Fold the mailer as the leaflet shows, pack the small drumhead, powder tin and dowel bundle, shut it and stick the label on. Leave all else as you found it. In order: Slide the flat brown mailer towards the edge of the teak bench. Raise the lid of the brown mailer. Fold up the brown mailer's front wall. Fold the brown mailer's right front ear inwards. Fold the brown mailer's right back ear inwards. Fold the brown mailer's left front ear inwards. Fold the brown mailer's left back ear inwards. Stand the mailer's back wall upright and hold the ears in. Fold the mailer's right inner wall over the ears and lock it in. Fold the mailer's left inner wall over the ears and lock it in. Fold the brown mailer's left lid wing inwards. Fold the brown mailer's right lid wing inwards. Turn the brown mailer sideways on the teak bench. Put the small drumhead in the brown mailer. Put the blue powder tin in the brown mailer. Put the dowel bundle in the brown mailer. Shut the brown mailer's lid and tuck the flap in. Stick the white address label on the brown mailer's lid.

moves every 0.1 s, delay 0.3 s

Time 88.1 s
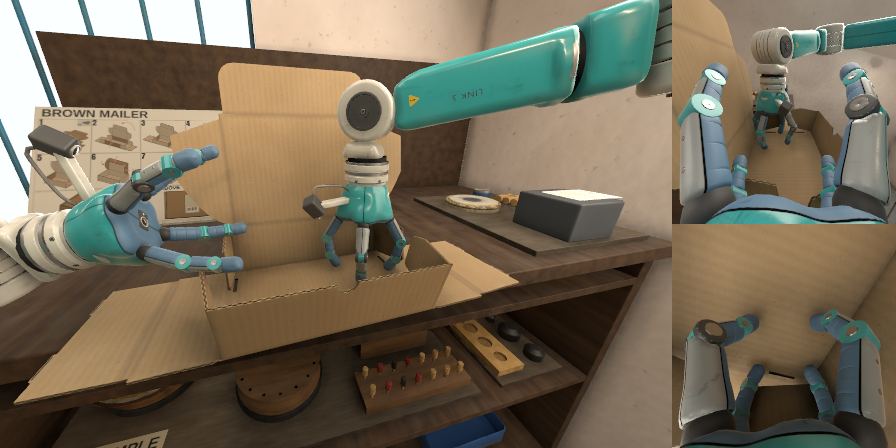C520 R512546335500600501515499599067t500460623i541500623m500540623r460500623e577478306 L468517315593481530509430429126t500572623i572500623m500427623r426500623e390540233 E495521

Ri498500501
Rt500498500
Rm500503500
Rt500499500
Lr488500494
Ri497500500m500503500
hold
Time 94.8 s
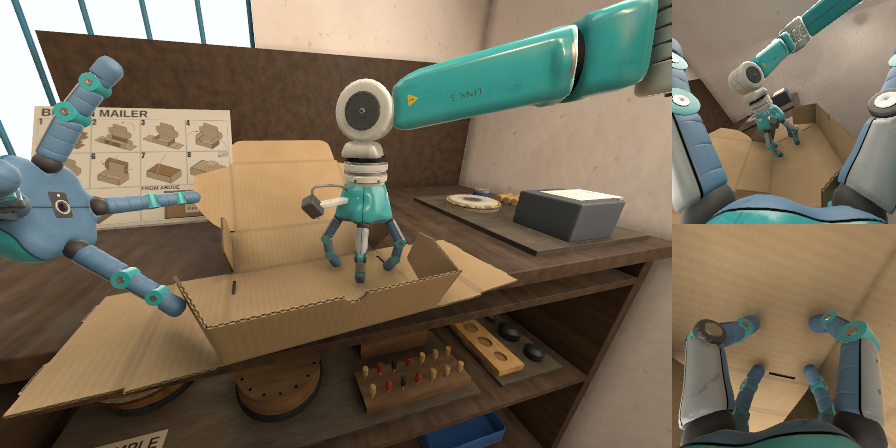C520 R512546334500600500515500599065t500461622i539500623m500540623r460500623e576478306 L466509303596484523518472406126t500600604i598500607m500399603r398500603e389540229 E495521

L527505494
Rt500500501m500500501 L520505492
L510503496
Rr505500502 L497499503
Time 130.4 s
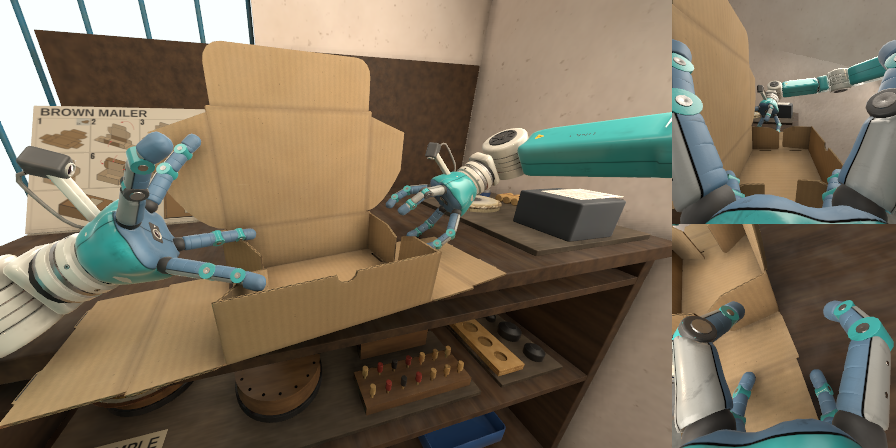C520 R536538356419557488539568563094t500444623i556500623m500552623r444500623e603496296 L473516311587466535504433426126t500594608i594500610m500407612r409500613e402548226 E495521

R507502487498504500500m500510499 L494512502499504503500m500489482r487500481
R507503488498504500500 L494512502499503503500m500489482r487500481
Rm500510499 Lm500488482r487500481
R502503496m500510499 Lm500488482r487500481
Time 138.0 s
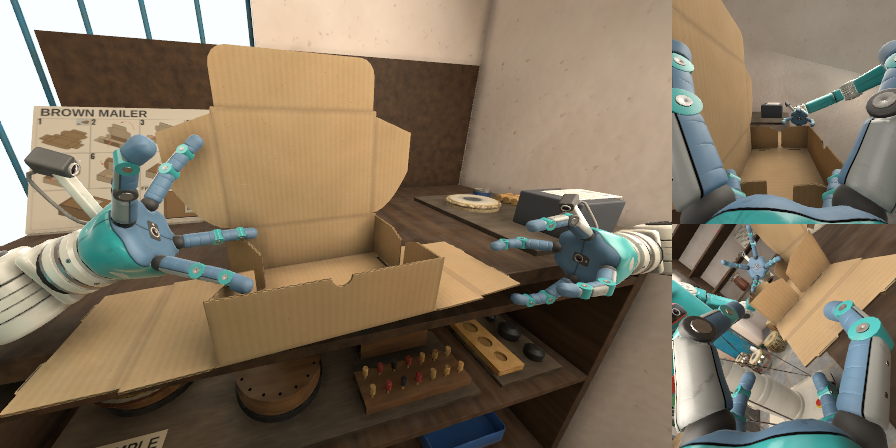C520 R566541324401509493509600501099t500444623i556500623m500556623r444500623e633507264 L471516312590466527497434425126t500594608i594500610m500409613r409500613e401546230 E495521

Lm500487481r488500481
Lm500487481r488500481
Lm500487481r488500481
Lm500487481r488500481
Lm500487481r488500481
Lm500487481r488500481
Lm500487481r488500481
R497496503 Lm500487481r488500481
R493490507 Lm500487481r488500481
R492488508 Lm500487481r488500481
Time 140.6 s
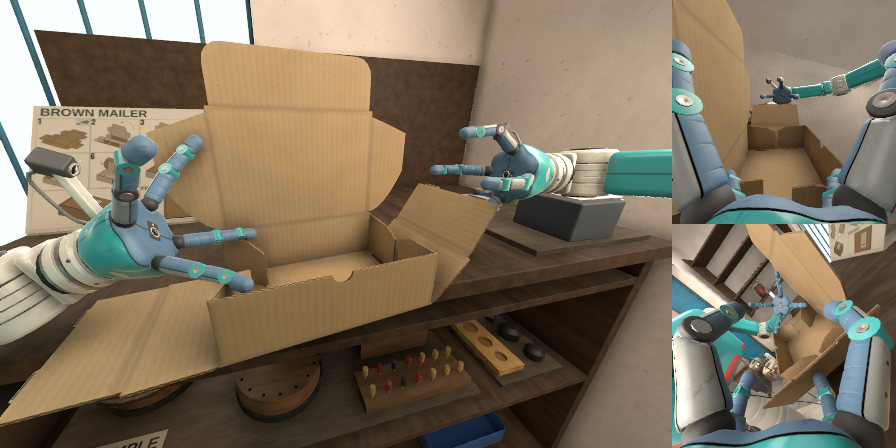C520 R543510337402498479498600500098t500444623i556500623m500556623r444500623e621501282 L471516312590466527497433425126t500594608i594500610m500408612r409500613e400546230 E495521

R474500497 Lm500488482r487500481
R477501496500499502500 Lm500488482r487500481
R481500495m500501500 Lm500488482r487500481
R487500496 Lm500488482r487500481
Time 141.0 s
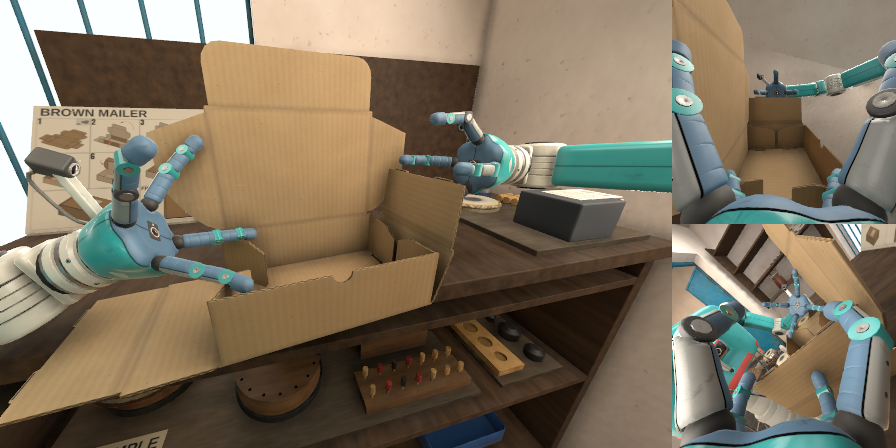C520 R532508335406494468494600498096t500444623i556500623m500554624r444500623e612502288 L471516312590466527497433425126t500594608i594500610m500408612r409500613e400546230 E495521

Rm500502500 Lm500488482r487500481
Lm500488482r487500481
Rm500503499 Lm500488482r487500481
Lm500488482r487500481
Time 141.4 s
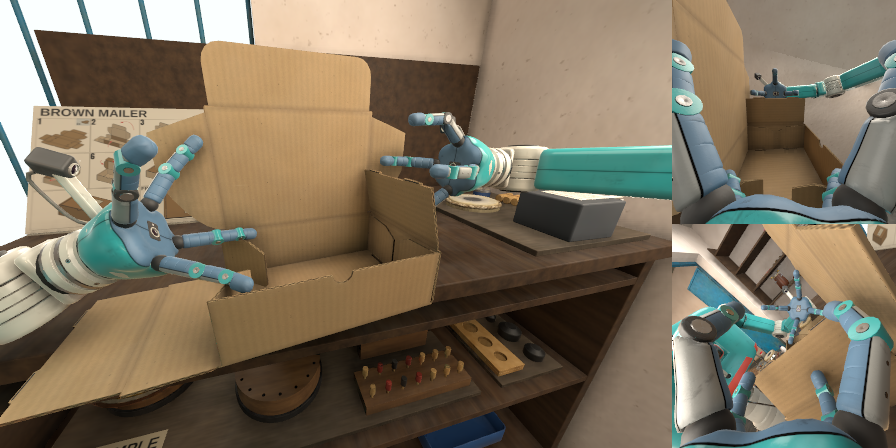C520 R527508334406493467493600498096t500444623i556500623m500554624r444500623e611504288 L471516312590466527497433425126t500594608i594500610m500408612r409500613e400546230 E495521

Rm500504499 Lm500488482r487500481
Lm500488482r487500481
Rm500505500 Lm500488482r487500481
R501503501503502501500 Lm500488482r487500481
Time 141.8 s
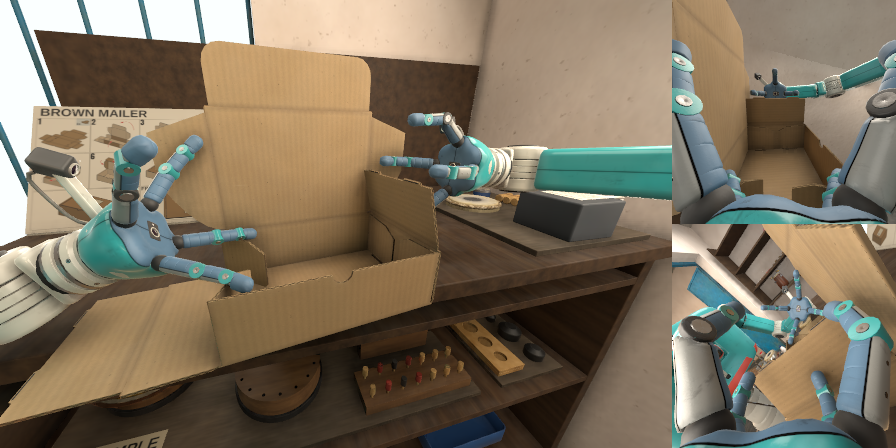C520 R527508334406493467493600498096t500444623i556500623m500554623r444500623e611504288 L471516312590466527497433425126t500594608i594500610m500408612r409500613e400546230 E495521

R504509502509506503500m500505500 Lm500488482r487500481
R506513503514509504500 Lm500488482r487500481
R507515504516509504500 Lm500488482r487500481
R506516504518507504500 Lm500488482r487500481
R504518503521505502500m500499500e500509495 Lm500488482r487500481
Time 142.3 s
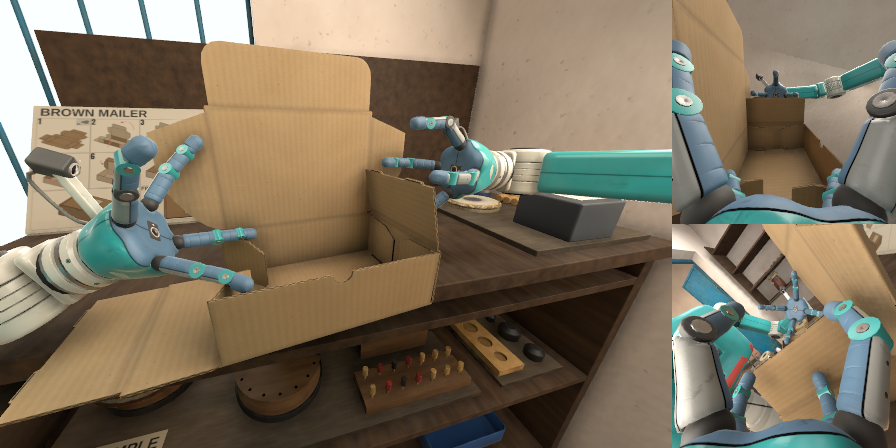C520 R528511334404493472491599508099t500444623i556500623m500557623r444500623e613506286 L471516312590466527497433425126t500594608i594500610m500408612r409500613e400546230 E495521

R502520503524503501500m500498500e498507497 Lm500488482r487500481
R502521503525502500500m500497500 Lm500488482r487500481
R500516503523499496500 Lm500488482r487500481
R497506501520493488500 Lm500488482r487500481
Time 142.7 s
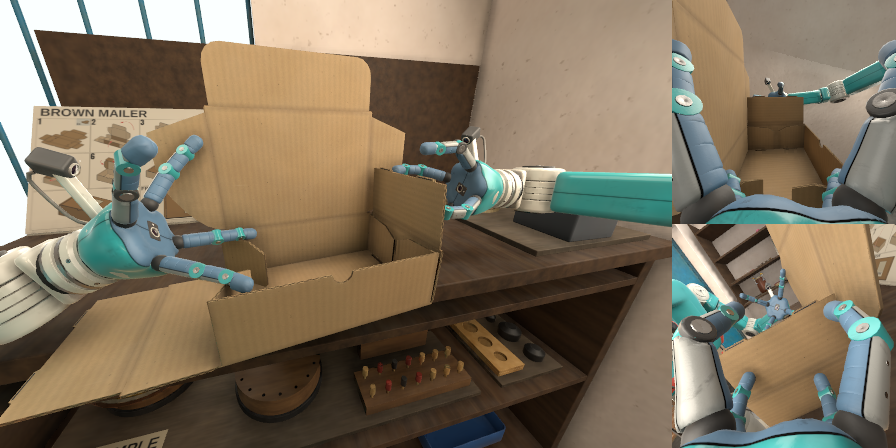C520 R531519336402496480489592537101t500444623i556500623m500559623r444500623e614511283 L471516312590466527497433425126t500594608i594500610m500408612r409500613e400546230 E495521

R495499501518490482500 Lm500488482r487500481
R495498501517489480500 Lm500488482r487500481
R494499499513491484500t500499501 Lm500488482r487500481
R490500498507496492500 Lm500488482r487500481
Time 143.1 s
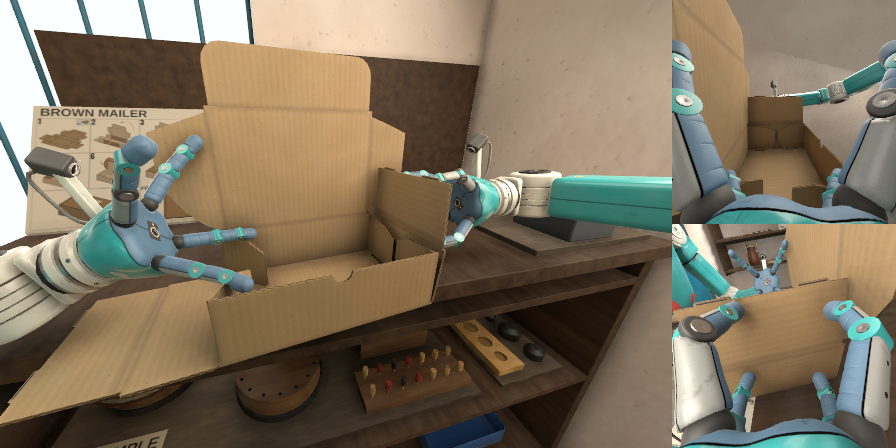C520 R530524336404514475494576564099t500444623i556500623m500556623r444500623e612506286 L471516312590466527497433425126t500594608i594500610m500408612r409500613e400546230 E495521

R488502496502499497500 Lm500488482r487500481
R488503496 Lm500488482r487500481
R490502497500500499500t500501500 Lm500488482r487500481
Lm500488482r487500481
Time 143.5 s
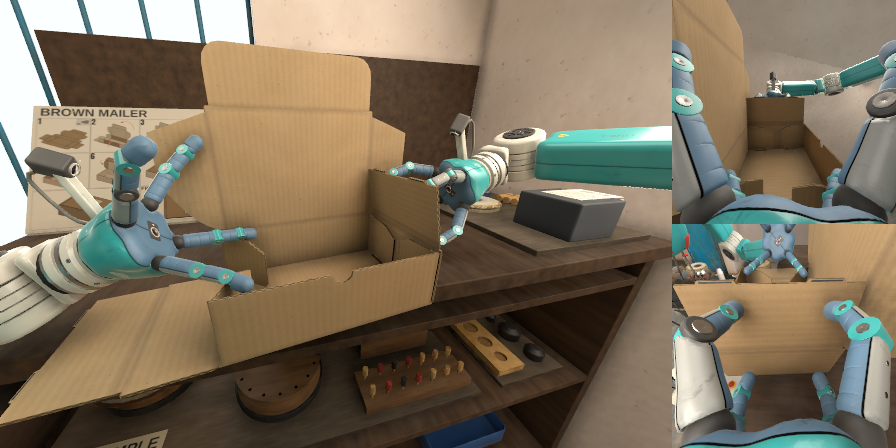C520 R527525336411535470500566575100t500443623i556500623m500556623r444500623e610501290 L471516312590466527497434425126t500594608i594500610m500408612r409500613e400546230 E495521

Lm500488482r487500481
Lm500488482r487500481
Rt500501500 Lm500488482r487500481
Lm500488482r487500481
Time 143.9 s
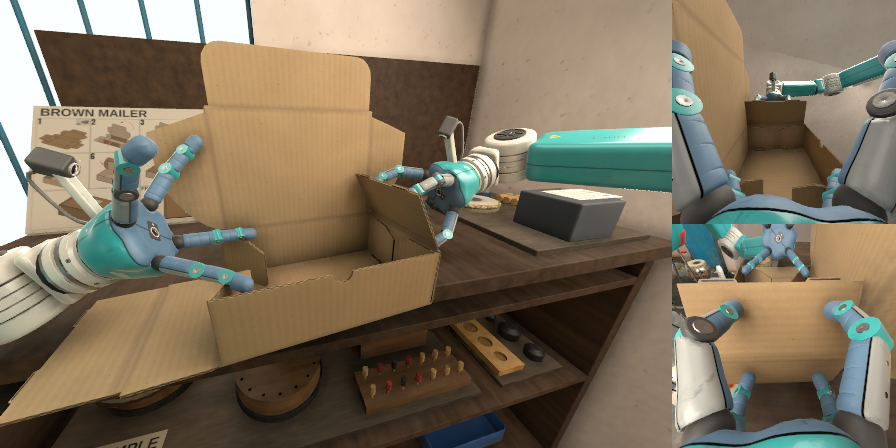C520 R525526335412536469500566575100t500443623i556500623m500556623r444500623e609501290 L471516312590466527497434425126t500594608i594500610m500408612r409500613e400546230 E495521

Lm500488482r487500481
Rt500502500 Lm500488482r487500481
Lm500488482r487500481
Lm500488482r487500481
Lm500488482r487500481
Lm500488482r487500481
Lm500488482r487500481
Lm500488482r487500481
Rt500502500 Lm500488482r487500481
Lm500488482r487500481
Lm500488482r487500481
Lm500488482r487500481
Lm500488482r487500481
Lm500488482r487500481
Lm500488482r487500481
Lm500488482r487500481
Lm500488482r487500481
Lm500488482r487500481
Lm500488482r487500481
Lm500488482r487500481
Lm500488482r487500481
Lm500488482r487500481
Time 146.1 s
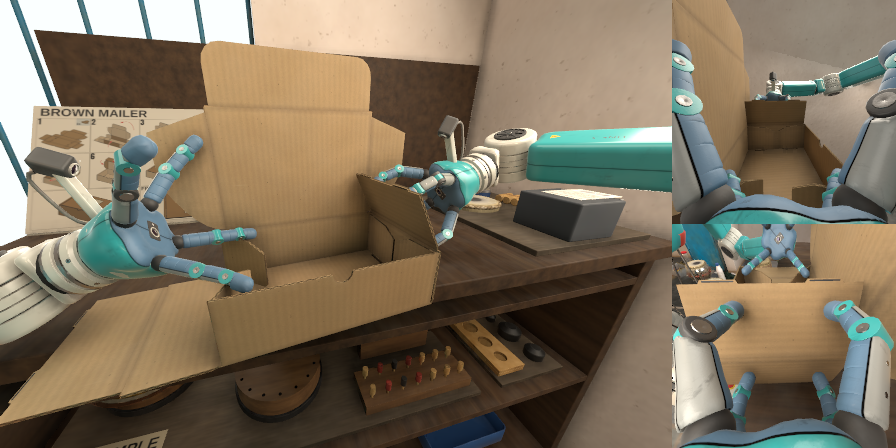C520 R525526335412536469500566575099t500444623i556500623m500556623r444500623e609501290 L471516312590466527497434425126t500594608i594500610m500408612r409500613e400546230 E495521

Lm500488482r487500481
Lm500488482r487500481
Lm500488482r487500481
Rt500503500 Lm500488482r487500481
Lm500488482r487500481
Lm500488482r487500481
Lm500488482r487500481
Lm500488482r487500481
Rt500502501 Lm500488482r487500481
Lm500488482r487500481
Lm500488482r487500481
Rt500501500 Lm500488482r487500481
Lm500488482r487500481
Lm500488482r487500481
Lm500488482r487500481
Lm500488482r487500481
Lm500488482r487500481
Lm500488482r487500481
Lm500488482r487500481
Lm500488482r487500481
Lm500488482r487500481
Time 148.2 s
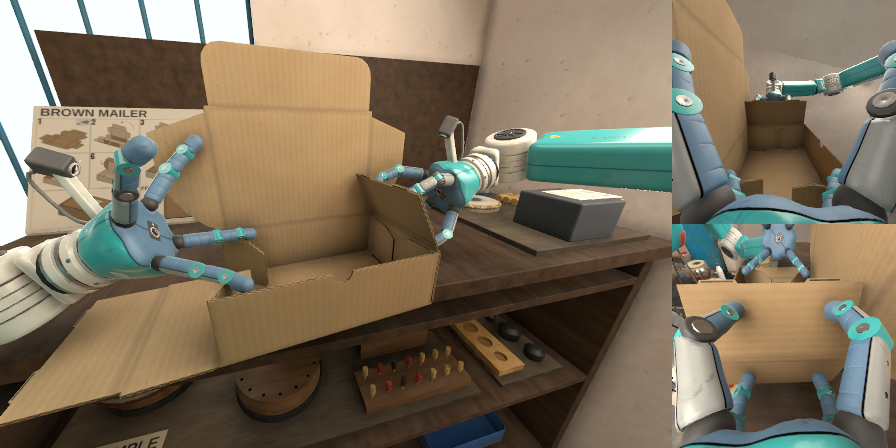C520 R525526335412535469500566575099t500444623i556500623m500556623r444500623e609501290 L471516312590466527497434425126t500594608i594500610m500408612r409500613e400546230 E495521

Lm500488482r487500481
Lm500488482r487500481
Lm500488482r487500481
Lm500488482r487500481
Lm500488482r487500481
Rt500501500 Lm500488482r487500481
Rt500500501 Lm500488482r487500481
Rt500500501 Lm500488482r487500481
Lm500488482r487500481
R498499500t500500499 Lm500488482r487500481
Rt500500499 Lm500488482r487500481
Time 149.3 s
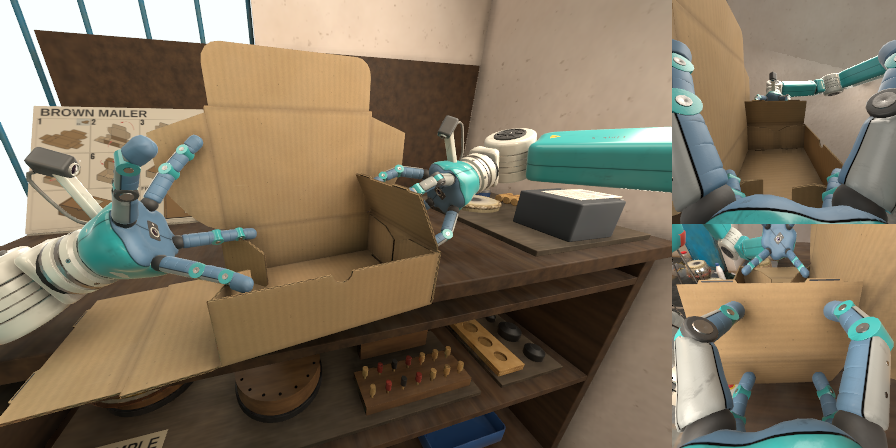C520 R525526335412536469500566575099t500444624i556500623m500556623r444500623e609501290 L471516312590466527497433425126t500594608i594500610m500408612r409500613e400546230 E495521

Lm500488482r487500481
R497499499 Lm500488482r487500481
R495499499 Lm500488482r487500481
R496500499 Lm500488482r487500481
Lm500488482r487500481
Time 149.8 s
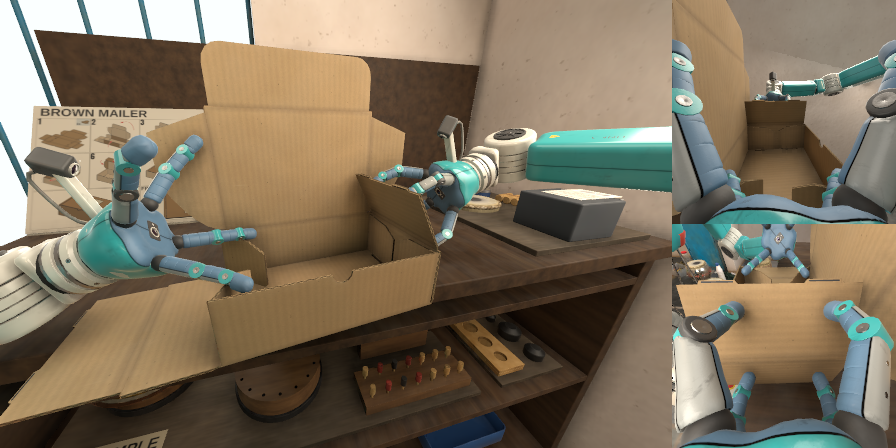C520 R524526334412536469500566575099t500444623i556500623m500556623r444500623e609501290 L471516312590466527497433425126t500594608i594500610m500408612r409500613e400546230 E495521

Lm500488482r487500481
Lm500488482r487500481
Lm500488482r487500481
Lm500488482r487500481
R495500499r501500501 Lm500488482r487500481
R494500498t500499501 Lm500488482r487500481
R494500498 Lm500488482r487500481
Lm500488482r487500481
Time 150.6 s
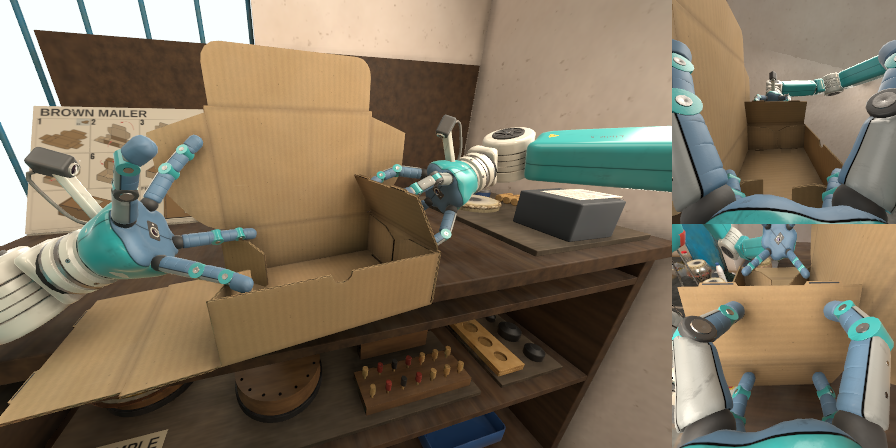C520 R524526334412536469500566575099t500444623i556500623m500556623r443500623e609501291 L471516312590466527497433425126t500594608i594500610m500408612r409500613e400546230 E495521

Rr503500501 Lm500488482r487500481
Lm500488482r487500481
Rr504500501 Lm500488482r487500481
R494501500500501499500t500503500i497500500m500496500r505500501 Lm500488482r487500481
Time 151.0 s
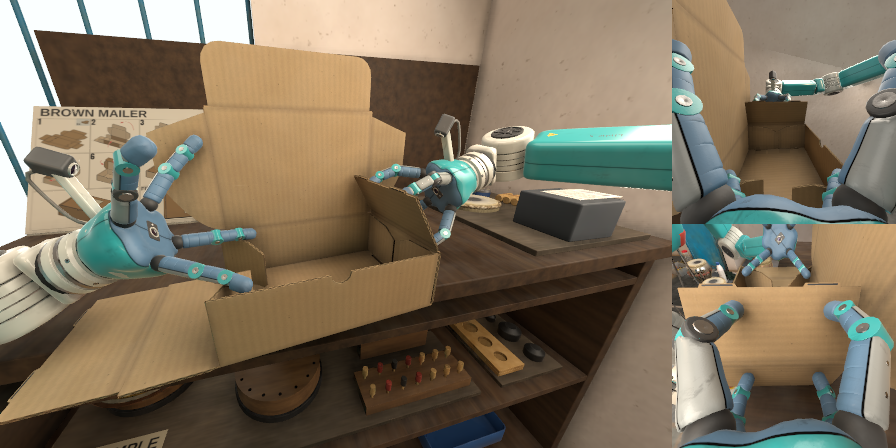C520 R523526334412536469500566575100t500443624i556500623m500556623r442500623e609501291 L471516312590466527497434425126t500594608i594500610m500408612r409500613e400546230 E495521

R492501504504499490500t500512499i488500500m500488500r513500500 Lm500488482r487500481
R490502509509496479500i488500500m500487500 Lm500488482r487500481
R489503507511497473500i488500500m500487500r512500500 L496511499m500488482r487500481
R491505501511499473500t500505500i488500500m500488500r512500500 L495510499m500488482r487500481
R493507498510500475500t500503500i488500500m500488500r512500500e490468511 L494508498m500488482r487500481
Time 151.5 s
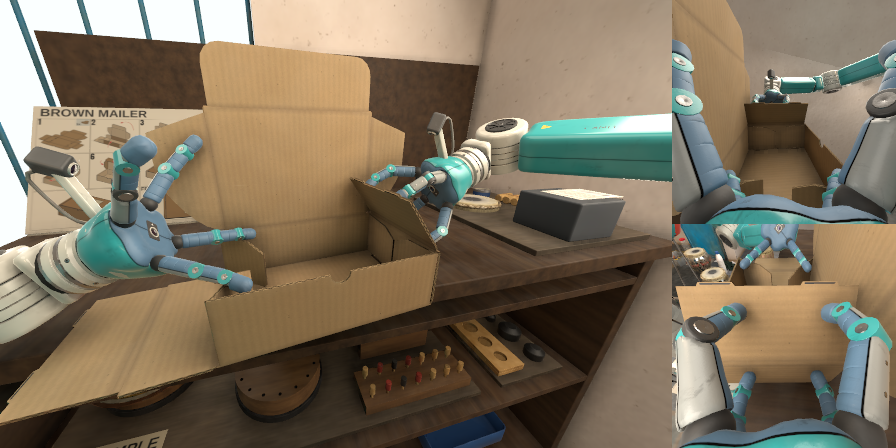C520 R522526336420551469508561579083t500452623i550500623m500549623r450500623e606495294 L471516312590466527498434425126t500594608i594500610m500408612r409500613e400546230 E495521

R494508497509500476500t500505500i488500500m500488500r512500500 L493507498m500488482r487500481
R494508497508500478500t500510500i488500500m500501500r499500500 Lm500488482r487500481
R495509497507500481500t500512500i488500500 Lm500489483r488500482
R496509498506500483500t500512500i488500500 L497509500m500489482r489500482
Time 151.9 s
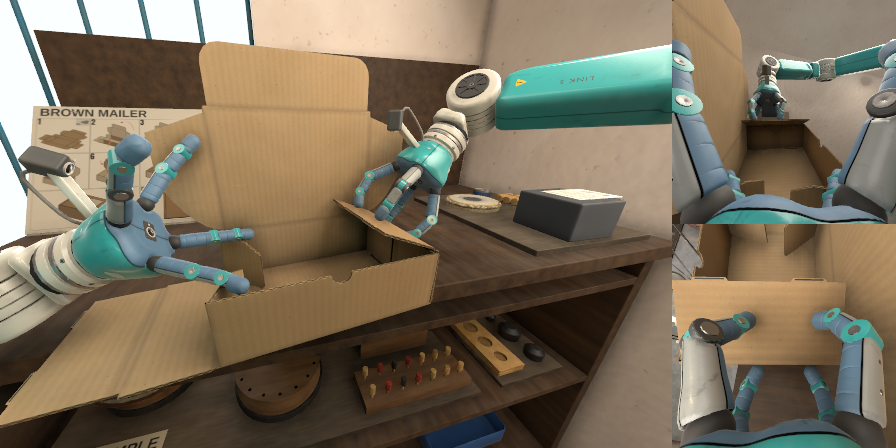C520 R520529336441578477524544586070t500457623i543500623m500540623r461500623e603485298 L470516311590466527497433426126t500594608i594500610m500407612r409500613e400546229 E495521

R498509499506500483500t500512500i487500500 Lm500489483r489500483
R499507500506500484500t500512500i487500499 Lm500489483r489500483
R500507500506500485500t500512500i486500499 Lm500489483r489500482
R502508501505500488500t500503499i496500499m500497500r503500500 Lm500489483r489500482
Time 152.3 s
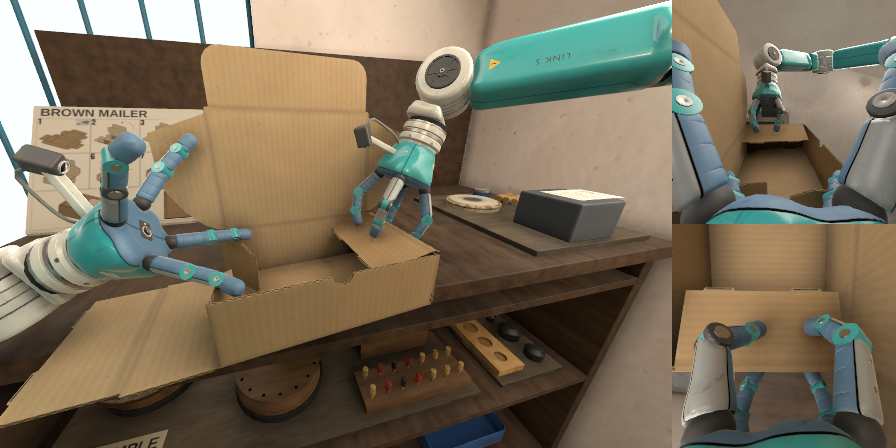C520 R519532336464592486534527590058t500470623i533500624m500541623r459500623e597477302 L470516311590466527497433426126t500594608i594500610m500407611r407500612e399546229 E495521

R502509502504500492500t500503497i494500497m500491499r509500499 Lm500489483r489500482
R502509502505500493500t500502497i495500496m500490498r510500498 Lm500489483r489500482
R502507501509500492500m500493499 Lm500489483r489500482
R503506500512501492500i496500499 Lm500489483r489500482
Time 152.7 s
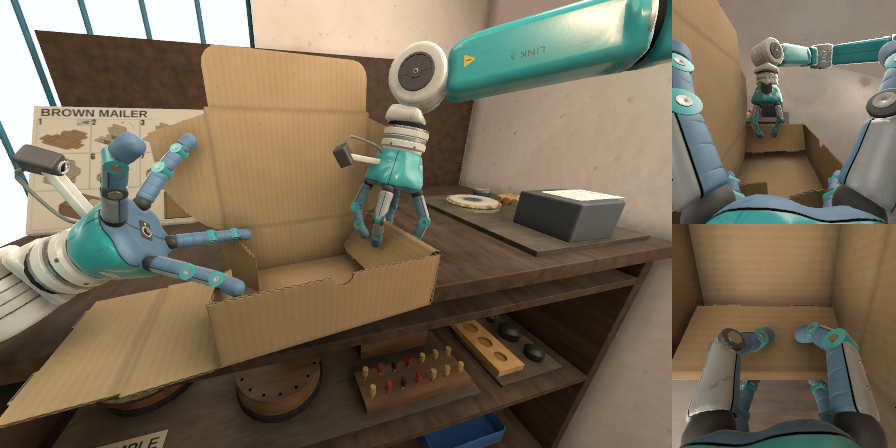C520 R519535336482598494538513592049t500478623i523500623m500540623r460500623e590472304 L470516311590466527497433426126t500594608i594500610m500407611r407500612e399546229 E495521

R503506499514501494500t500503500i495500499m500496500r504500500 Lm500489483r489500482
R503507500513501498500t500504500 Lm500489483r489500482
R503507500510501502500t500505499i494500498m500495499r505500499 Lm500489483r489500482
R505506501508500503500t500506499i493500499m500494499r506500499 Lm500489483r489500482
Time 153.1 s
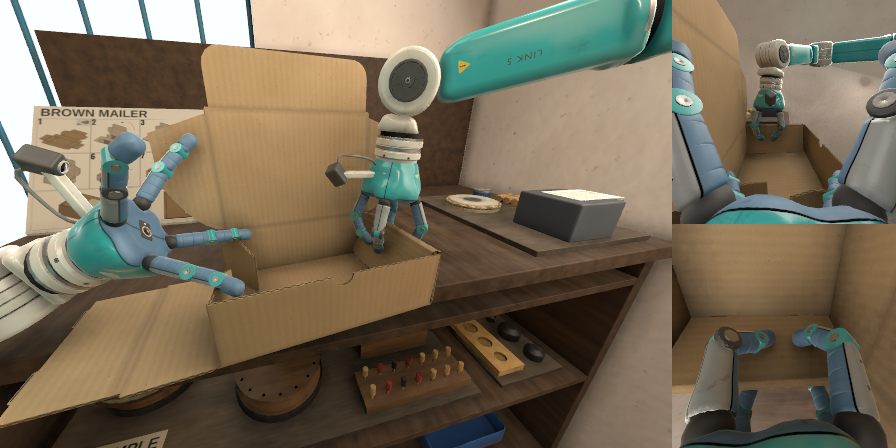C520 R520539336494599510539493592038t500480621i519500621m500532622r469500621e588470304 L470516311590466527497433426126t500594608i594500610m500407611r407500612e399546229 E495521

R506507502508500503500t500507498i492500498m500493498r507500498 Lm500489483r489500482
R507508502507501502500i492500497m500493498r507500498 Lm500489483r489500482
R508509503507501501500t500508497i491500496m500492498r507500498 Lm500489483r489500482
R509510503507500501500 Lm500490483r489500482
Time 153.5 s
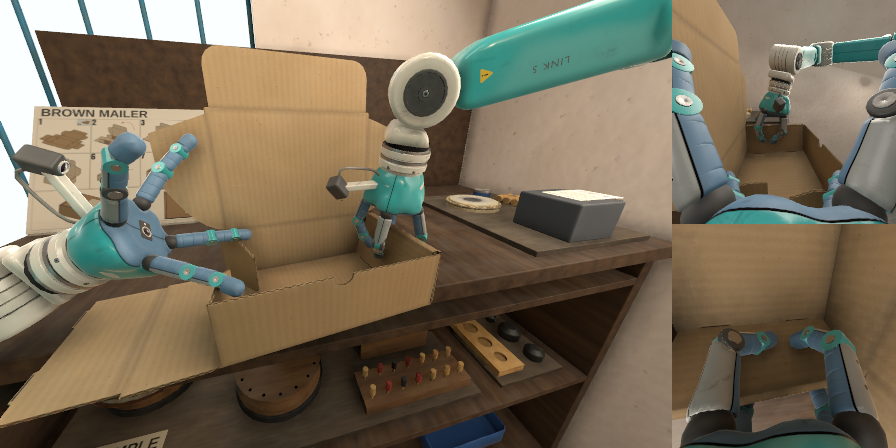C520 R520540336489596524540482590033t500482621i516500621m500528621r473500621e592470303 L470516311590466527497433426126t500594608i594500610m500407611r407500612e399546229 E495521

R509510503506500501500 Lm500490483r489500482
R509510503505501501500 Lm500490483r489500482
R509510503506501500500 Lm500490483r489500483
R509509503507500494500 Lm500490483r489500483
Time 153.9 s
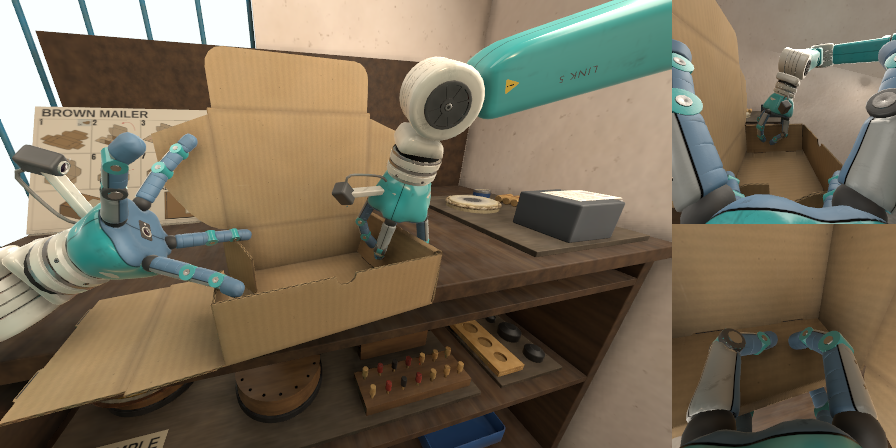C520 R520540336485593533541475588033t500482621i515500621m500528622r473500621e595470302 L470516311590466527497433426126t500594608i594500610m500407611r407500611e399546229 E495521

R508508503508500488500 Lm500490483r489500483
R507508503509500484500 Lm500490483r490500484
R508507503510500484500e478496506 Lm500490483r492500485
R507508503508500489500 Lm500488482r496500490
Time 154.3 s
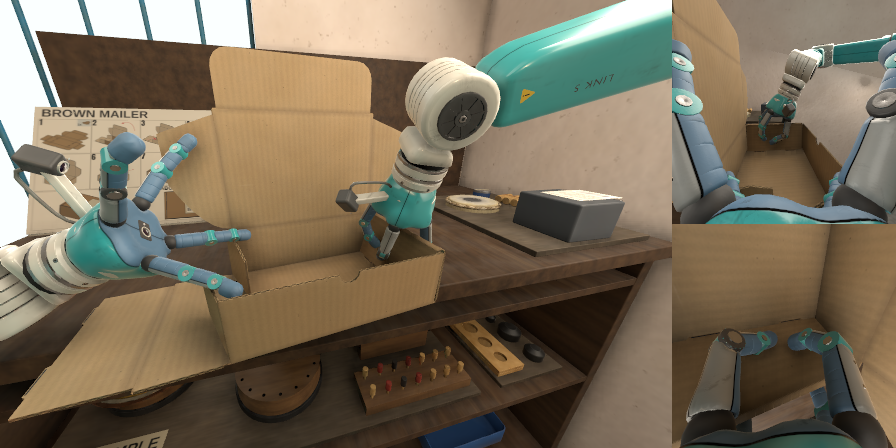C520 R522540337490590542539465585034t500482621i514500620m500530623r473500621e594470303 L470516311590467527497433426126t500594608i594500610m500407611r404500609e399546229 E495521

R505509502 Lm500488482r497500491
R505512502502500498500 Lm500487481r498500491
R504514502502500499500 L498506502m500487481r498500491
R504516502502500500500 Lm500487481r498500491
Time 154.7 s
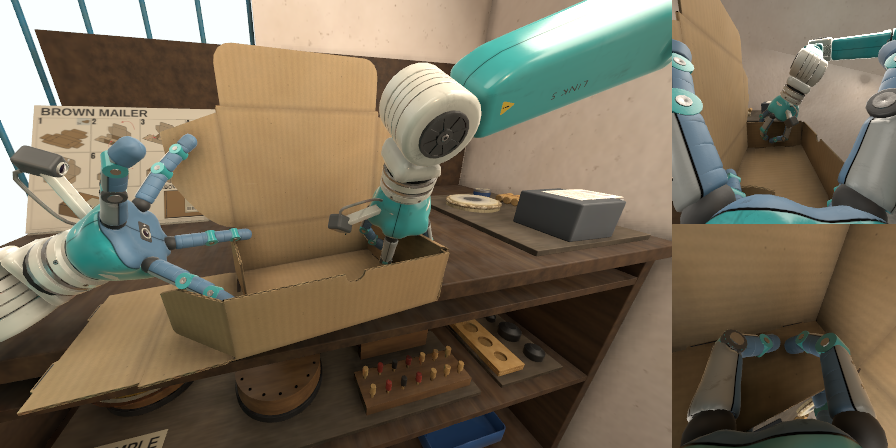C520 R523541337502586551533451581031t500486620i510500618m500530623r476500620e589468304 L470516311591467527498434425126t500594608i594500610m500409613r398500603e399546229 E495521

R504517502502500500500 Lm500488481r498500491
R504518501 Lm500488482r498500491
R503519500502500499500 Lm500488482r498500491
R503519500 Lm500488482r497500491
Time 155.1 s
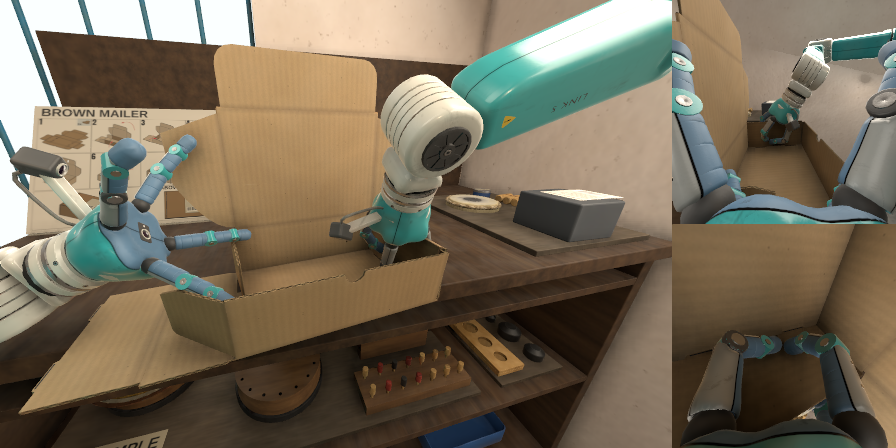C520 R523543337501585553533450580027t500488619i510500618m500528622r477500620e589470304 L470516311591467527498434425126t500594608i594500610m500408613r399500603e399546229 E495521

Lm500488482r497500491
L498506503497500501500m500488482r497500491
Lm500488481r497500490
Lm500488481r497500490
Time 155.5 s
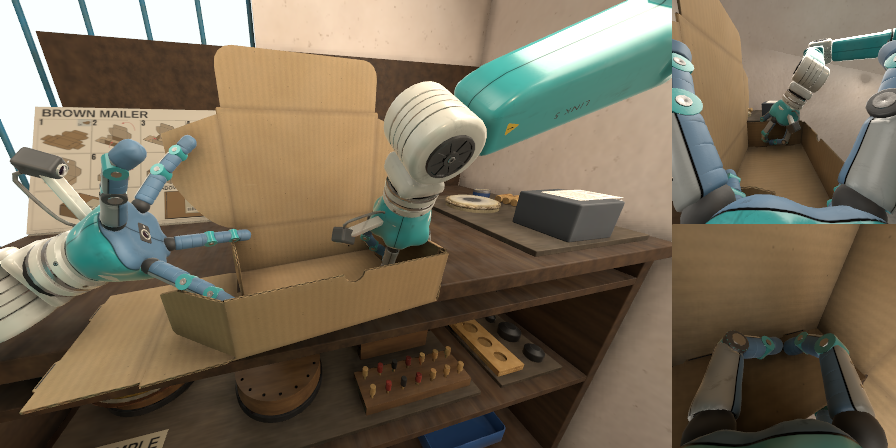C520 R523544338500585553531449580025t500489618i509500618m500527621r478500620e589471304 L470516311591467527498435424126t500594608i594500610m500408613r399500603e399546229 E495521

Lm500488482r497500491
Lm500488482r497500491
Lm500488482r497500491
Lm500488482r497500491
Lm500488482r497500491
Lm500488482r497500491
Lm500488482r497500491
Lm500488482r497500491
Lm500488482r497500491
Lm500488482r497500491
Lm500488482r497500491
Lm500488482r497500491
Lm500488482r497500491
Lm500488482r497500491
Lm500488482r497500491
Lm500488482r497500491
Lm500488482r497500491
Lm500488482r497500491
Lm500488482r497500491
Lm500488482r497500491
Lm500488482r497500491
Lm500488482r497500491
Lm500488482r497500491
Lm500488482r497500491
Lm500488482r497500491
Lm500488482r497500491
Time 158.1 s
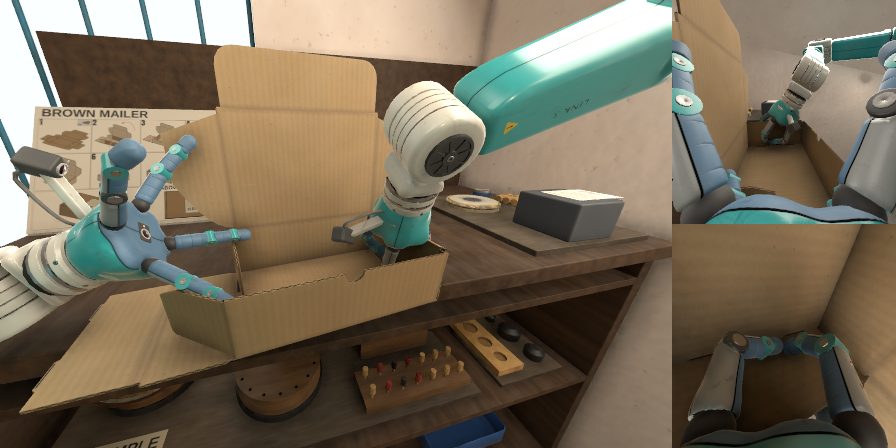C520 R523544338500585553531449580025t500489618i509500618m500527622r478500620e589470304 L470516311591467526498434424126t500594608i594500610m500408613r399500603e399546229 E495521

Lm500488482r497500491
L498506503496499500500m500488482r497500491
L497504505492499499500m500488482r497500491
R503518501 L497502507488499497500m500488481r498500491
R505519502 L497501508486499496500m500487481r498500491
R506520502502503500500 L497501508486498496500m500487481r498500491
R508521503 L497501508486498496500m500488481r498500491
R509521504 L498502507488499496500i501500499m500488482r504500501
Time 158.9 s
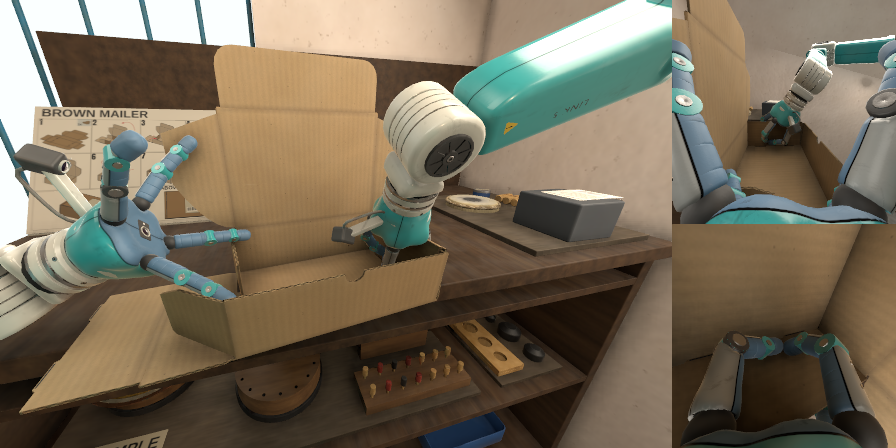C520 R523544338500585553531449580025t500489618i509500618m500527621r478500620e589470304 L469515312590467529497430429126t500594608i594500610m500409613r398500603e399546229 E495521

L499505505491499498500m500489483r508500507
L499506504i502500498m500489483r508500507
Lm500489483r505500503
Lm500489483
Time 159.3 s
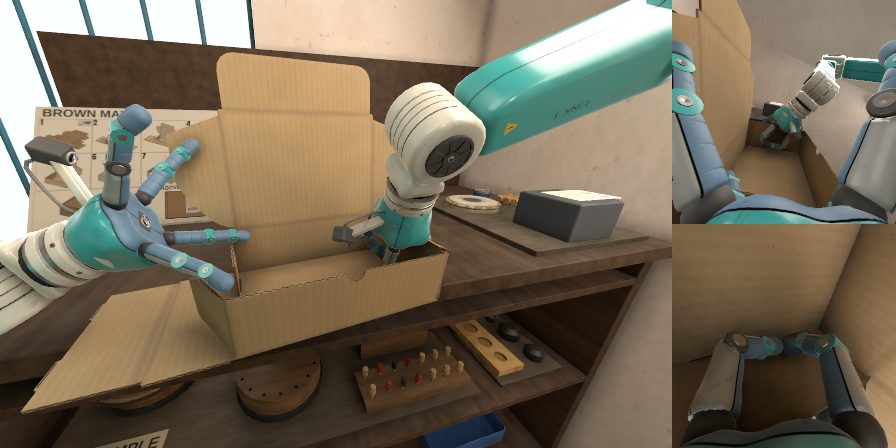C520 R524544338501585553532450580023t500490618i509500618m500526621r479500619e589471305 L469513314587466536494421439126t500594608i593500611m500407611r399500604e397545229 E495521

L500507503i503500497m500489483
Lm500489483
Li504500497m500489483r497500496
Lm500489483r497500496
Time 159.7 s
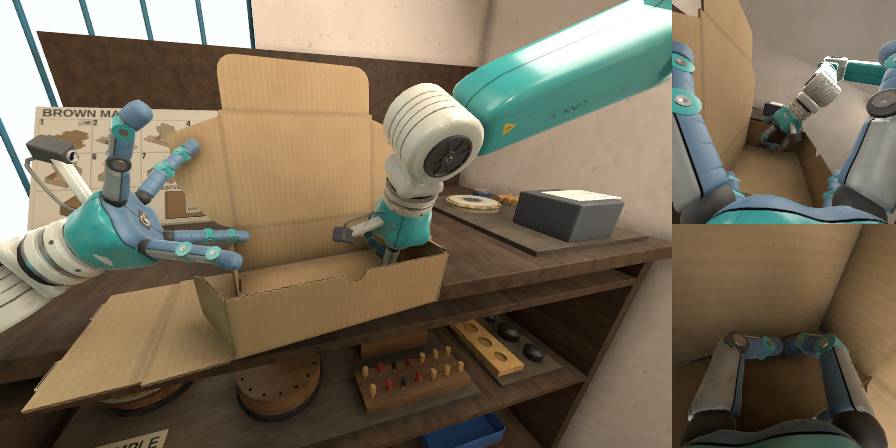C520 R524544338501585553532450580022t500490618i509500618m500526621r479500619e589471305 L468513314587466537494420440126t500594608i592500610m500407611r409500613e397545229 E495521

R508519503502502501500 Li504500497m500489483r497500496
R508514504501502504500 Lm500489483r497500496
R508509504500501507500 Li503500497m500489483r497500496
R508504504500501509500t500499501 Li503500497m500489483r497500496
R508502504500500509500 Lm500489482r497500496
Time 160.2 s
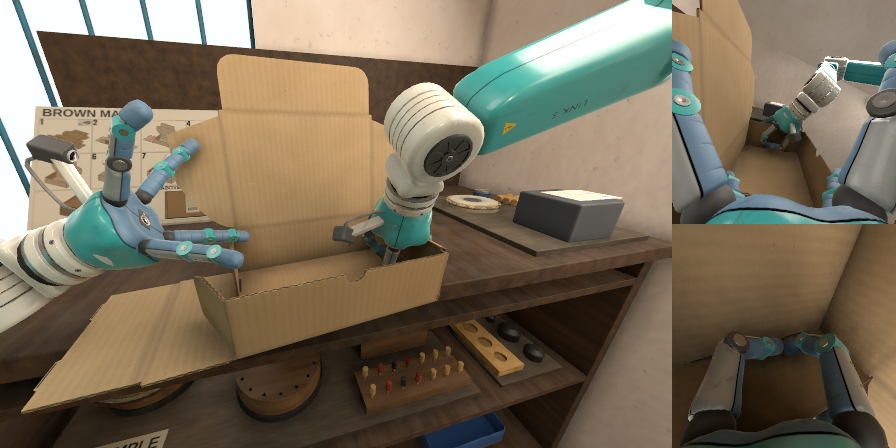C520 R524544338500586551534452581021t500490618i509500618m500525621r479500619e590471304 L469513314587466536494420440126t500594608i594500610m500407611r409500613e397545229 E495521

R506505502t500501500i497500499m500493497r504500499 Lm500488482r497500496
R504509501502498504500t500504500i495500499r505500499 Lm500488482r497500496
R504512501m500493498 Li505500496m500488482r497500496
R505515501 Lm500488482r496500496
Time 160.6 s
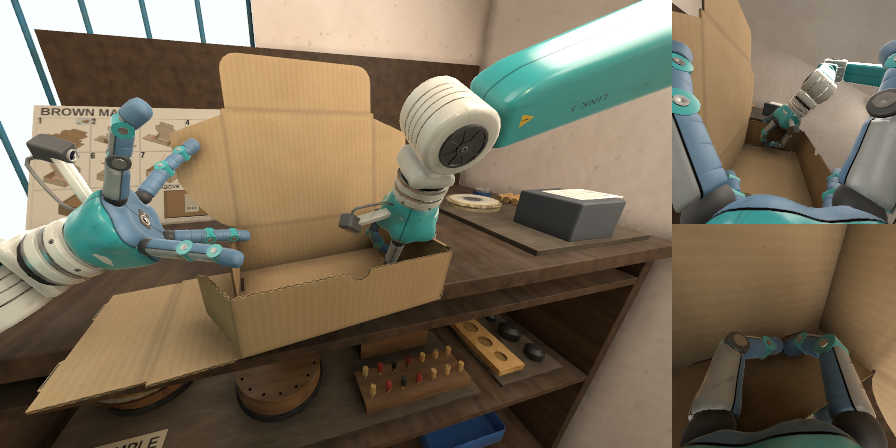C520 R525543338494587549540457581021t500489619i508500618m500524621r478500620e594471303 L469513314587466536494420441126t500594608i593500610m500408612r409500613e397545228 E495521

R505518502 Lm500488482r496500496
R505520502 Lm500488482
Lm500488482
Lm500489482
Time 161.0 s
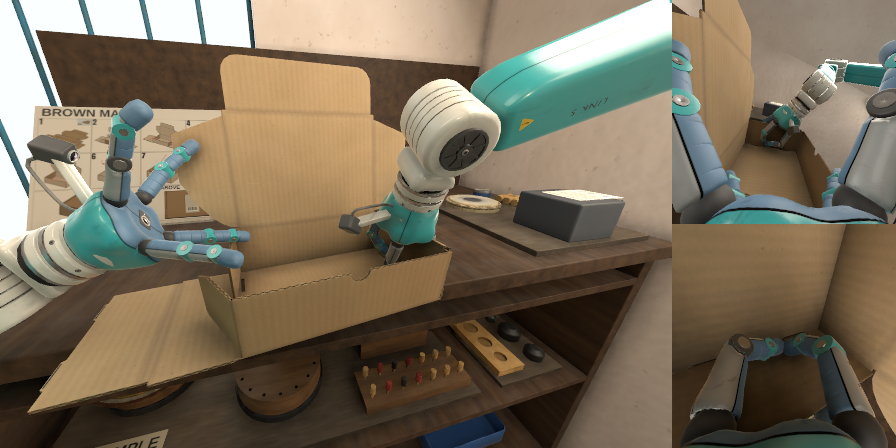C520 R525544338495587550540456581019t500492619i507500618m500524621r479500620e594471303 L469513314587466537494420441126t500594608i594500609m500408612r409500613e397545229 E495521

Lm500489482
Lm500489482r497500496
Lm500488482r497500496
Lm500488482r497500496
R505519502 Lm500488482r496500496
Lm500489482r496500496
Lm500489482
Lm500489482
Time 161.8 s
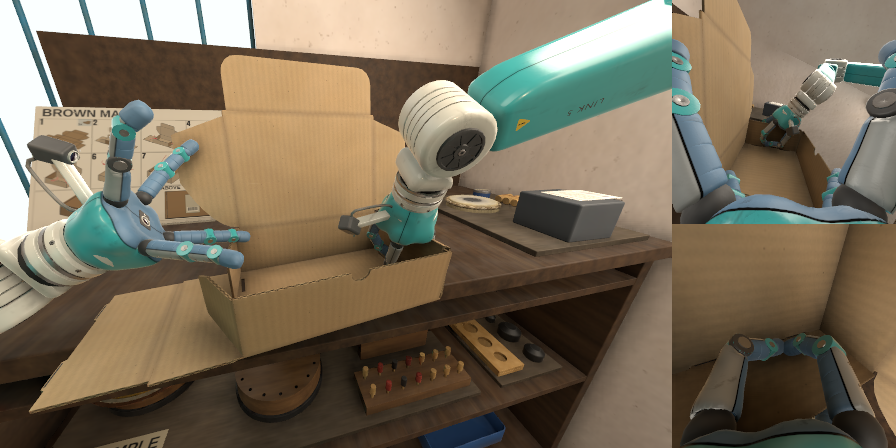C520 R525544338495587549539457581018t500492619i507500618m500524621r479500620e594471303 L469513314587466537494420440126t500594608i594500609m500408612r409500613e397545229 E495521

Lm500488482
Li503500497m500488482
Lm500489482
Lm500489482r497500496
Li503500497m500488482r497500496
Lm500488482r497500496
Lm500488482r496500496
Lm500489482r496500496
Lm500489482
Lm500489482
Li504500496m500488482
Lm500488482
Li505500496m500488482r497500496
Lm500489482r497500496
Lm500489482r497500496
Lm500489482r496500496
Lm500488482r496500496
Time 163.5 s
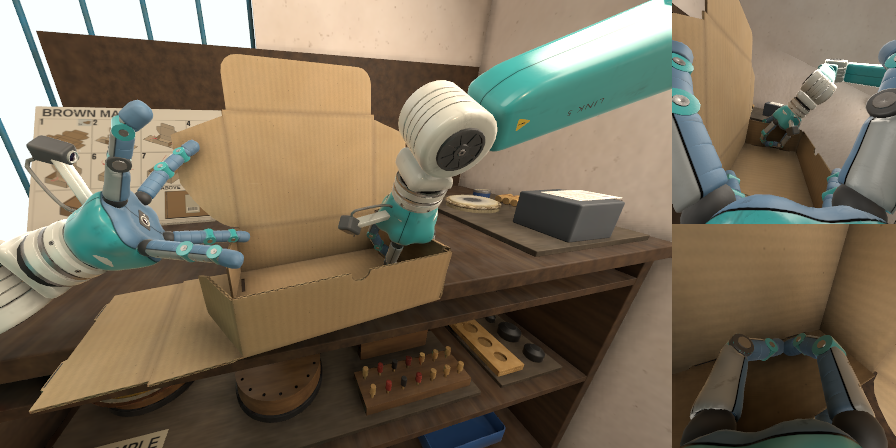C520 R525544338495587549539457581018t500492619i507500618m500524621r479500620e594471303 L469513314587466537494420440126t500594608i594500609m500408612r409500613e397545229 E495521

R506521501503498502500 Lm500488482
R507522500503499501500 Lm500489482
R507523500503499501500 Lm500489482
R507524499504499501500 Lm500488482
Lm500489482
